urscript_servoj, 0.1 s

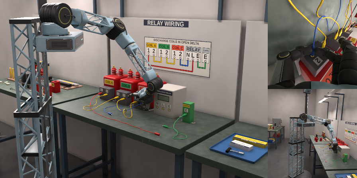R joints -55 98 -40 83 -66 -83 3, 533 437 57, -34 63 -69, -54 47 70, 5, tips 0 -13 159, 30 94 176, 0 16 160, -30 94 177. Torso joints 925. Base. Camera 459 -1898 763, 1 97 -24, 100 -1 0
servoj([-0.9656, 1.7060, -0.6989, 1.4552, -1.1514, -1.4439, 0.0560])
rq_move(247)
set_thumb([0.000, -0.013, 0.159])
set_index([0.030, 0.094, 0.176])
set_middle([0.000, 0.016, 0.160])
set_ring([-0.030, 0.094, 0.177])
set_torso([0.925])
set_base([0.000, 0.000, 0.0000])

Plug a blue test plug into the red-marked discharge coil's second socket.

servoj([-0.9642, 1.7040, -0.7013, 1.4455, -1.1516, -1.4425, 0.0640])
rq_move(255)
set_thumb([0.000, 0.010, 0.142])
set_index([0.030, 0.095, 0.176])
set_middle([0.000, -0.019, 0.133])
set_ring([-0.030, 0.094, 0.176])
set_base([0.000, 0.000, 0.0001])
